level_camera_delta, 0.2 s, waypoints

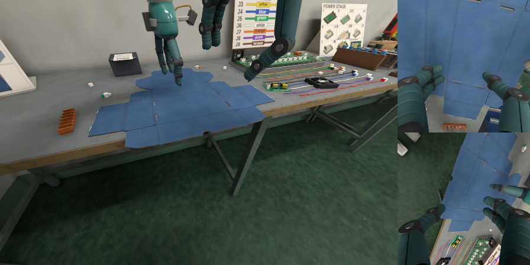R 53 49 243, -21 92 34, -66 -39 64, 71, tips 0 -44 146, 12 44 147, -12 44 147. L -75 128 394, 3 100 7, 46 5 -89, 71, tips 0 44 146, 12 -44 147, -12 -44 147. Base. Head 6 42. Camera 1021, 0 67 74, 100 0 0

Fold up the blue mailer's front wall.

R489521496503507503491t500505500i500495500m500495500 L500505500500500500491t500495500i500505500m500505500 E500499
